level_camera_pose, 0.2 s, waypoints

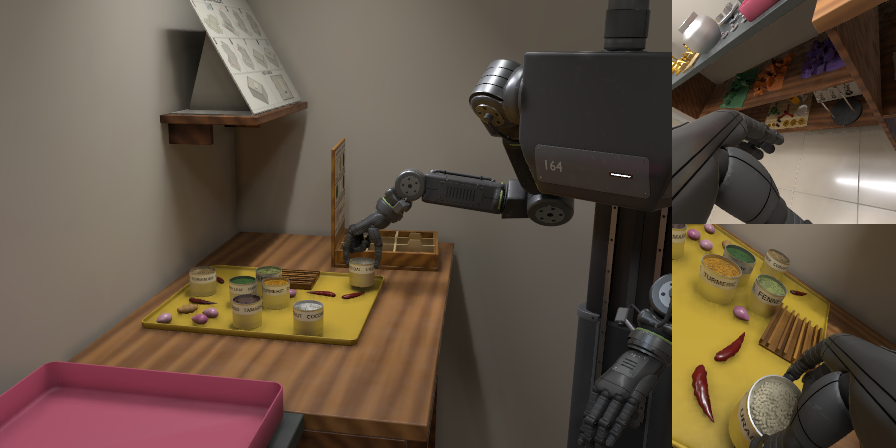R 57 458 1504, -5 98 -17, -96 0 26, 34, tips 13 6 105, 13 69 105, 5 37 57, -8 33 51, -17 33 46. L 384 518 897, 0 100 -1, 86 0 51, 81, tips 13 10 103, 18 -89 104, 3 -90 105, -11 -90 102, -24 -88 86. Base. Camera 521, 0 24 97, 100 0 0
R514614626495598483404500526034t500500500i500500500m500500500r500500500l500500500 L596629474500600499586500551081t500500500i500500500m500500500r500500500l500500500 B500500500

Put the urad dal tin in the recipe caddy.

R514608636494598484406500535020t501516499i501486498m500500499r500500498l500500498
